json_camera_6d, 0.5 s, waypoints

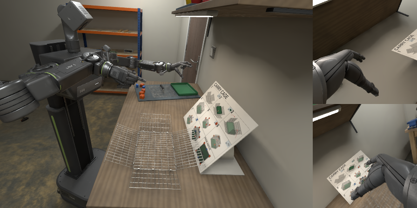R -76 -117 671, 78 8 62, 52 48 -71, 61, tips 13 -11 103, 13 89 104, 5 37 63, -8 34 55, -18 33 50. L 206 -221 1070, 81 59 -4, -44 64 63, 81, tips 13 11 103, 20 -89 104, 5 -89 105, -9 -34 56, -18 -33 50. Base. Camera 1409, 6 -87 -49
{"right": {"position": [-0.076, -0.117, 0.671], "rotation": [0.353, -0.876, -0.330, 0.519, 0.477, -0.710], "gripper": 0.061, "thumb": [0.013, -0.011, 0.103], "index": [0.013, 0.089, 0.104], "middle": [0.005, 0.037, 0.063], "ring": [-0.008, 0.034, 0.055], "little": [-0.018, 0.033, 0.050]}, "left": {"position": [0.206, -0.221, 1.070], "rotation": [-0.398, 0.491, -0.775, -0.440, 0.639, 0.631], "gripper": 0.081, "thumb": [0.013, 0.011, 0.103], "index": [0.020, -0.089, 0.104], "middle": [0.005, -0.089, 0.105], "ring": [-0.009, -0.034, 0.056], "little": [-0.018, -0.033, 0.050]}, "base": [0.000, 0.000, 0.000]}

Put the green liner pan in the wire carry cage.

{"right": {"position": [-0.076, -0.117, 0.671], "rotation": [0.351, -0.876, -0.331, 0.519, 0.476, -0.710], "gripper": 0.061, "thumb": [0.013, -0.010, 0.103], "index": [0.014, 0.089, 0.104], "middle": [0.005, 0.036, 0.063], "ring": [-0.008, 0.034, 0.055], "little": [-0.018, 0.033, 0.050]}, "left": {"position": [0.220, -0.189, 1.171], "rotation": [-0.010, -0.033, -0.999, -0.673, 0.739, -0.018], "gripper": 0.081, "thumb": [0.013, 0.010, 0.103], "index": [0.020, -0.089, 0.104], "middle": [0.005, -0.089, 0.105], "ring": [-0.009, -0.034, 0.055], "little": [-0.018, -0.032, 0.050]}, "base": [0.000, 0.000, 0.000]}
